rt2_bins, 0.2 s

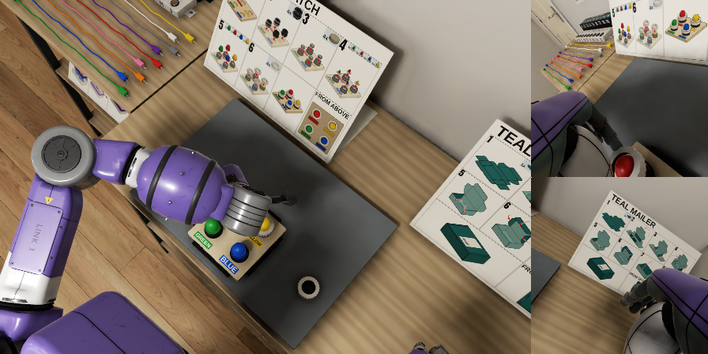R 500 -180 269, 0 0 -100, 100 0 0, 96, tips 15 -12 123, 21 106 124, 4 106 125, -13 107 122. L 533 247 81, 0 0 -100, -26 -97 0, 24, tips 15 -19 124, 15 -72 126, 7 -44 63, -10 -42 56. Base. Camera 350 -79 987, 26 33 -91, 77 -63 0

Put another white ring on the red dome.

0 128 128 128 128 128 128 0 128 128 128 128 128 128 128 128 128 128 128 128 128 128 124 128 128 128 230 128 128 128 128 128 128 128 128 128 128 128 128 128 128 128
